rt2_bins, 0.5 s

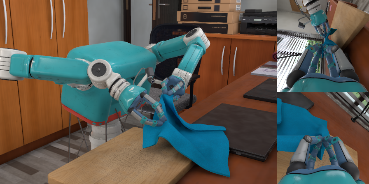R 566 -448 102, 86 10 -50, -2 -97 -23, 3, tips 0 -10 122, 5 0 121, 0 7 121, -8 0 122. L 493 -282 123, 26 -96 -2, -78 -20 -59, 0, tips 0 5 123, 6 0 123, 0 -8 125, -6 0 126. Camera 953 -1126 399, -54 80 -27, 83 56 0

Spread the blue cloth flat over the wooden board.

0 44 98 109 72 139 156 255 128 128 128 128 128 128 128 128 127 128 128 129 80 110 95 136 132 100 255 128 128 128 128 128 128 128 128 128 128 128 128
